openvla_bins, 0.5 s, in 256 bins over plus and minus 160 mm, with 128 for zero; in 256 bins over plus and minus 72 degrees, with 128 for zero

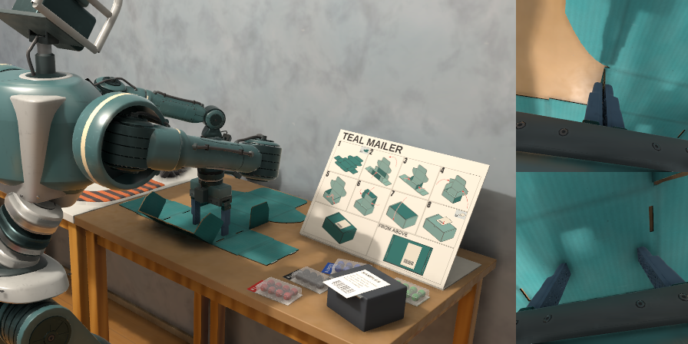R -127 141 1735, -3 95 31, 76 23 -61, 95. L -140 45 1910, -6 96 27, 75 22 -62, 2. Base. Camera 684, 4 -95 -31

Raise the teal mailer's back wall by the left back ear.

128 128 128 128 128 128 222 117 116 109 138 131 120 12 128 128 128
